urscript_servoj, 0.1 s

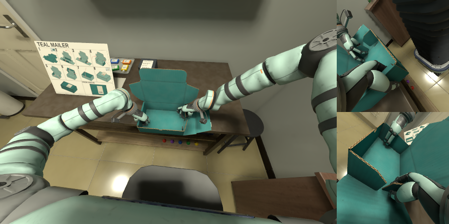R joints 108 35 -134 101 6 -5 105, 451 -54 17, -3 -7 -100, 40 91 -8, 15, tips 14 46 100, 21 53 104, 3 95 104. L joints 35 54 -41 113 98 -89 -10, 386 192 16, -1 25 -97, -5 97 25, 4, tips 13 -37 104, 16 -52 102, 4 -54 103. Torso joints 247. Base. Head 6 50. Camera 124 9 560, 54 6 -84, 10 -99 -1
servoj([1.8893, 0.6031, -2.3402, 1.7579, 0.0973, -0.0819, 1.8346]) # right
rq_move(207) # right
set_thumb([0.014, 0.046, 0.100]) # right
set_index([0.021, 0.053, 0.104]) # right
set_middle([0.003, 0.095, 0.104]) # right
servoj([0.6186, 0.9439, -0.7204, 1.9725, 1.7075, -1.5507, -0.1717]) # left
rq_move(243) # left
set_thumb([0.013, -0.037, 0.104]) # left
set_index([0.016, -0.052, 0.102]) # left
set_middle([0.004, -0.054, 0.103]) # left
set_torso([0.247])
set_base([0.000, 0.000, 0.0000])
set_head([0.1024, 0.8749])

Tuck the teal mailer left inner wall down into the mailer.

servoj([1.9063, 0.5718, -2.3671, 1.7435, 0.1077, -0.0553, 1.8378]) # right
rq_move(251) # right
set_thumb([0.015, 0.046, 0.099]) # right
set_index([0.020, 0.048, 0.102]) # right
set_middle([0.004, 0.093, 0.105]) # right
servoj([0.6192, 0.9265, -0.7349, 1.9529, 1.6849, -1.5520, -0.1720]) # left
rq_move(255) # left
set_thumb([0.018, -0.069, 0.083]) # left
set_index([0.017, -0.039, 0.098]) # left
set_middle([0.004, -0.053, 0.101]) # left
set_torso([0.245])
set_base([0.000, 0.000, -0.0002])
